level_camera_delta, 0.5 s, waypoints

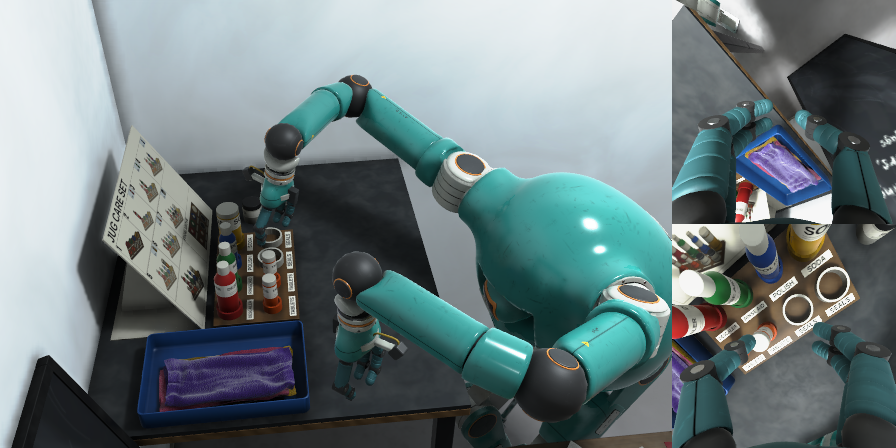R -163 973 1237, -18 98 8, 46 1 89, 63, tips 0 -41 146, 12 39 146, -12 40 146. L 11 946 791, -1 100 0, -56 0 -83, 24, tips 0 21 145, 12 -20 146, -12 -21 146. Base. Camera 1110, -2 61 79, 100 3 0

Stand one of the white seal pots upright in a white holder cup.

R453528694497516493501t500500500i500500500m500501500 L500500500500500500501t500501500i500500500m500499501 B500500500
